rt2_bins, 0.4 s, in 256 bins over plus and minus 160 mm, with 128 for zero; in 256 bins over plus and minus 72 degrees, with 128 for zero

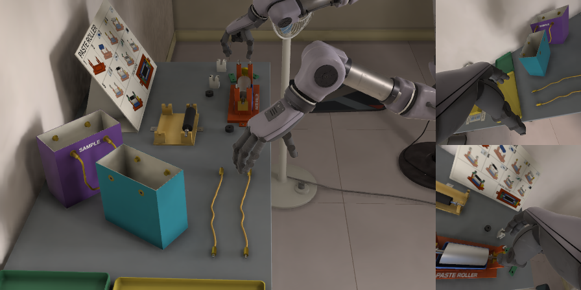R 295 -416 153, -2 -2 -100, 82 -58 0, 51, tips 15 13 124, 23 80 125, 5 80 125, -11 40 66, -27 37 59. L 400 320 287, 0 0 -100, -100 0 0, 96, tips 15 12 123, 26 -105 124, 5 -106 125, -16 -106 122, -40 -102 103. Base. Camera 673 1323 1041, -14 -81 -57, -98 19 -3

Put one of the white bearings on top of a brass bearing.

0 130 94 127 128 128 100 118 128 128 128 128 128 128 128 128 128 128 128 128 128 128 128 128 128 128 128 128 128 0 128 128 128 128 128 128 128 128 128 128 128 128 128 128 128 128 128 128
